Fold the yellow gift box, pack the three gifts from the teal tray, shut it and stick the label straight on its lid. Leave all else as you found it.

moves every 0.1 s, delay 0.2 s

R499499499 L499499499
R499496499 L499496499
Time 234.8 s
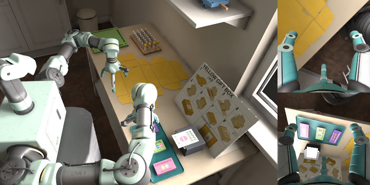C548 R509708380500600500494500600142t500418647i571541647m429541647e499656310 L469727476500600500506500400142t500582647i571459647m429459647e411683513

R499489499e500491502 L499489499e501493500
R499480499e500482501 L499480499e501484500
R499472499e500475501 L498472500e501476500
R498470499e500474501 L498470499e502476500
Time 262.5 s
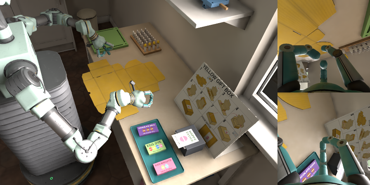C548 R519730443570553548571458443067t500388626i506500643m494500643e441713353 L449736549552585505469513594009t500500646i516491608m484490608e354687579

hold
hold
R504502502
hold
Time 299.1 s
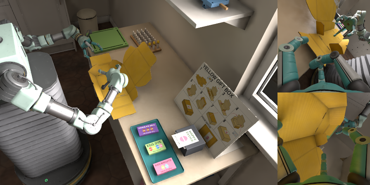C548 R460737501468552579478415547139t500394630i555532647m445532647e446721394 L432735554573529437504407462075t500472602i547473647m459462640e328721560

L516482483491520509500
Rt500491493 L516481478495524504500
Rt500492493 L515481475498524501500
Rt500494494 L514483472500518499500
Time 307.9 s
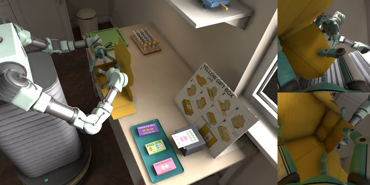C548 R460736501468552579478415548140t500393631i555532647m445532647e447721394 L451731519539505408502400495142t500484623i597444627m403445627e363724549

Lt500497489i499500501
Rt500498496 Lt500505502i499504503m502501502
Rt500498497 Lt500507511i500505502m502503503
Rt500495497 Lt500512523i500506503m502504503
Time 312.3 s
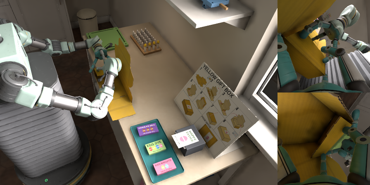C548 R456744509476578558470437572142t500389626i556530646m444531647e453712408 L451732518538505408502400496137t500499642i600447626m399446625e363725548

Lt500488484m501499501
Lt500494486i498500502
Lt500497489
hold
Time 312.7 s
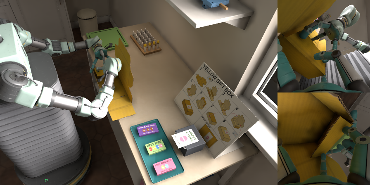C548 R456744509476578558470437572142t500389626i556530646m444530647e453712408 L451732519538505408502400496142t500477620i598444627m402443626e363725548

Li499500500m500500499
hold
Lm499500499
Lm497499497
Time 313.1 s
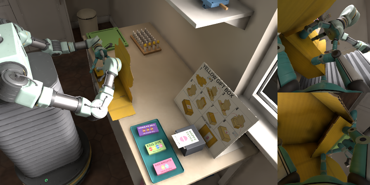C548 R456744509476578558470438572142t500389626i555530647m444530647e453712408 L451732519538505408502400496142t500475611i597444627m402443627e363725548

L500498498
Lm498499498
Lm500500499
R498504500499500500500 Li503498497m501500501
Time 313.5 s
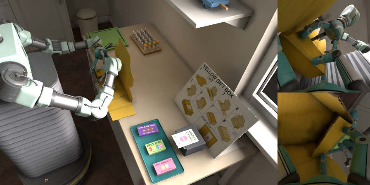C548 R456744509476578558470438572141t500390626i555530647m445530647e453712408 L451732518538505408502400496142t500475611i596445628m400443625e363725548

R497508503494500498500 Li505497495m502501501
R495513507488500496500t500498500i500503500m500503500
R494516510485500495500t500497499i500507500m501505499 Li500500499
R494517511484500495500t500496498i500508500m501507499 Li498501502
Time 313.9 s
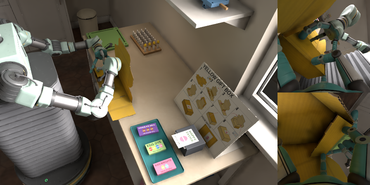C548 R455745510478581554469441575140t500390627i555528647m445529647e453710412 L451732518538505408502400496142t500475611i600443625m402444626e363725547

R494518510483500495500t500497498i501504500m501506499 Lm497498497
R494517510483500494500t500499499i501501500m502503500 Lm495496495
R493516510484500494500t500502501i501499500m501501502
R493514510487500495500 Li498501502m497497496
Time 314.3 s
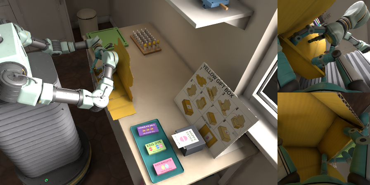C548 R454751513485592537465460585142t500386625i555533647m445534646e453704423 L451732519538505408502400495142t500475611i598443626m403445627e363725548

R493508509i498501500m499500502 Li497502503m503500503
R493503508498499500500i496506500m498505501 L501498494i495502504m505501505
R493499508501499501500i495512501m496511500 Li494503505
R494496507503500502500i497517500m496519498 L501497491499501499500
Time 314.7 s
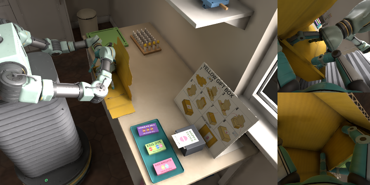C548 R454754515490596525463474589139t500388627i555526646m446525647e452702430 L451732520539506408503400494142t500475611i598444626m397440620e362725548

R494494508504500503500i500518500m494522497 L501496491i502499499m504503505
R494493507505500503500i502520498m493522494 L501496491i504496496m505503505
R495493505505500502500i503498499m501500499 Li503495495m506502505
R494493505t500502502i505495498m502497499 Li497497501m507501505
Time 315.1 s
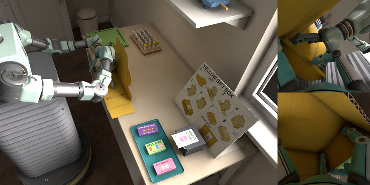C548 R453754516489596527463471588142t500387626i553534647m444533647e452702430 L451732520539507408503400494142t500475611i600444625m399443624e363725549

R495495505t500503502i507494496m504496499 Li494497504m508499505
R496497503t500504503i509500496m505500500 Li495496503m506497503
R497499501501499501500t500505503i509508497m505507501 Li495497503m504494500
R497500500500499500500i506515499m503514501
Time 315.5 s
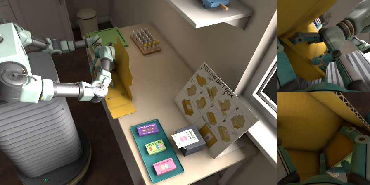C548 R452753517488595529464468588139t500389627i555525646m446526646e452703430 L451732519538507408503400494142t500475611i602440622m404446629e363725548

R497502500499499500500 L500498495
R496503500498500500500
Rt500495497i491506503m496505499 L501497495
Rt500493496i486507504m493505499
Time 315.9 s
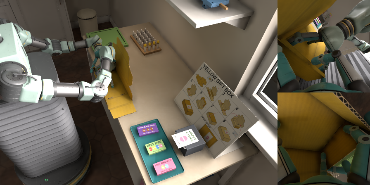C548 R453753517489596527464471588140t500393629i560530645m447530647e452702431 L451732519538507408503400494142t500475611i602438620m405442628e363725548

Ri483508504m491504498
R497499502501500500500t500496498i483509503m492506498
Rt500499500i488511500m495507498 Li498507506m495503498
Rt500503502i496513497m498509499 Li499509506m492506497
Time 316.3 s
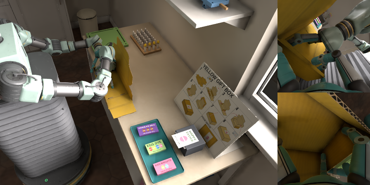C548 R452754517489596526463471588142t500386625i550530649m443530646e451702431 L451732519538507408503400494142t500475611i602438620m405441628e363725548

L500499494i499510505m491507496
Rt500501500i514500496m507501502 L500503494m496507499
R497499502t500503501i519494496m511499502 L499507493i496504506m503504504
Ri521494495m514499501 L499509493i495497504m507497504
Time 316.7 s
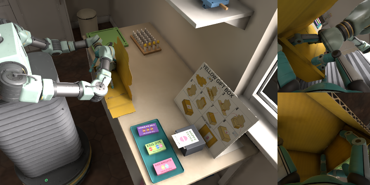C548 R452754517490596526463472589142t500387626i544534648m440533646e451702431 L452732519539507408503400494142t500475611i606444619m396446622e363725548

Rt500504502i520496494m512504501 L500508494
Rt500504501i503502499m508511499 L500507495i495496502m504493501
Rt500502501i492505503m500516499 L500507496t500498500i493496504m505489499
L500507496t500497501i491496505m505489499
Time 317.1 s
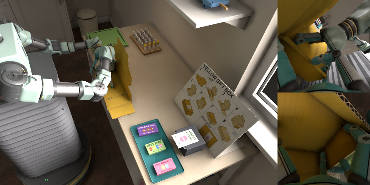C548 R452754517490596526464472589141t500390627i566526643m452526648e451702431 L451734519539506408502400495142t500476612i603443622m401449627e363726547

Rt500496499i481508504m485508497 Lt500495500i490496505m509491503
Ri480507503m481510495 L500507495t500493498m507493502
Ri480507502m480511495 Lt500493497i493500505m505497502
Rt500497498i486510500m481514494 Lt500493496i497503503m502504504
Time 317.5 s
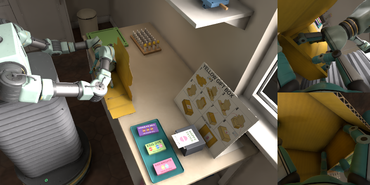C548 R452754516489596526464472589138t500389627i555528647m449528647e451702431 L451735519539507408502400494142t500475615i596441627m401437622e364725548

Rt500499499i495514498m487517495
Rt500501501i508517496m493519497
Li504501498m500506503
Li507501496m498509503
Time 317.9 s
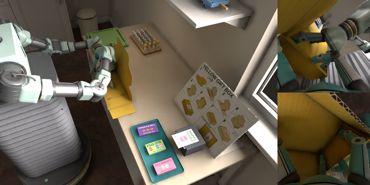C548 R452755516489596526463472589141t500387625i544529648m438530645e451702431 L452735520539507408502400493142t500474616i594443628m400437621e364725548

R497497504503499501500t500503501i518502497m510500502 L500506492i508502495m496511502
R498497502505499502500i525501496m514499502 L500500493i505503497m497509501
R499498499506499503500t500504501i527500495m518498501 L500494494i500503501m500505502
R500500495506499503500t500505503i522504494m516501500 L499490495t500497497i496501504m504498502
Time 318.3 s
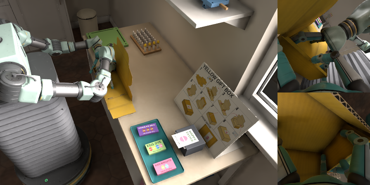C548 R453754516490596526464472589142t500388626i552530647m442531647e451703430 L452734519538507408502400493142t500473615i602444623m396446623e364725548

R500502494506499503500t500504503i505504498m507503499 L499488495t500499497i495496502m507490501
R498503495t500502502i496505500m494501499 L499489496
R498504496 L499492498t500501498i496495501m506489499
R498504497 L498495503i497496501m505491499
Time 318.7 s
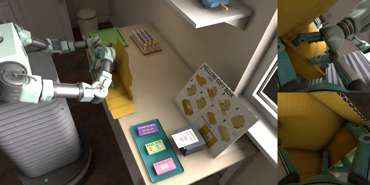C548 R453753515488595529464469588142t500390627i569530644m459531647e452703428 L451732519539506408503400494142t500469611i601442623m399444624e362725549

L496496509m502495499
L493498516i498501502m499502500
R498502498 L490498522i499505503m495507500
R499496497 L488497527501499500500m497508502
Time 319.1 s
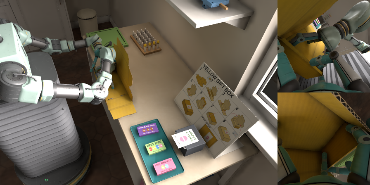C548 R453753515488595529463468587142t500390627i564533645m451531646e452703428 L450730521538505408502400495142t500470610i598438624m405435625e362724550

R499493496e499506492 L489496523502499500500m500505502
Rt500497499i500503500m494500500 Lm501503502
hold
Rt500497498
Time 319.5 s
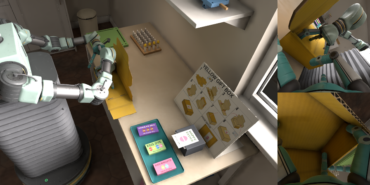C548 R453752514487594531464466587142t500391628i564534644m450532646e452704426 L447730530539507408502400494142t500470610i597443627m402443627e359721554

R499498499500500500500t500500499 L499498499
R500497498500500500500 L498498501
R501493497501500500500 L495497505503499499500
R502482496502500500500i500501499 L488494512511495498500
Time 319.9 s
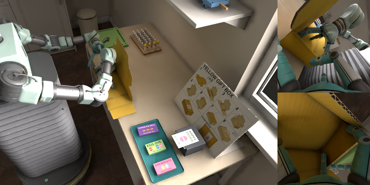C548 R453752514486594532464465586142t500388626i564536645m445531647e452704426 L446730530539507408502400494142t500470610i597443627m402444627e359721555

R502468494503500501500 L482492517518492498500
R502454492506500502500i500501500 L481492516519492498500
R503445485512500504500 L485494510515494498500
R508436470523500509500 L493496504
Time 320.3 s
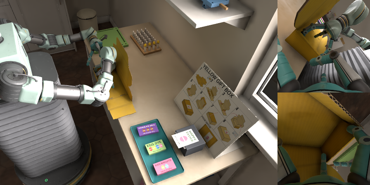C548 R454744513485593535464462585142t500389626i564537644m445531646e456700422 L442728536545520413502402479142t500470610i597443627m402444627e348719560

R512434456530500512500e505511429
R512444453526502512500 L500498498
R509458460518504511500
R507470469509510514500
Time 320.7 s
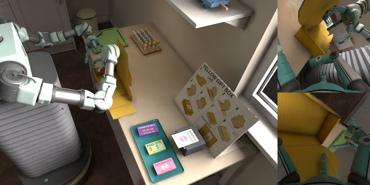C548 R457721503476577559471436571142t500389626i564537644m445531646e460701400 L439728538549527417502405470142t500470610i597443627m402444627e345719561

R509477472503517519500
R512484471499524526500
R516490467497530532500
R517498462496534537500
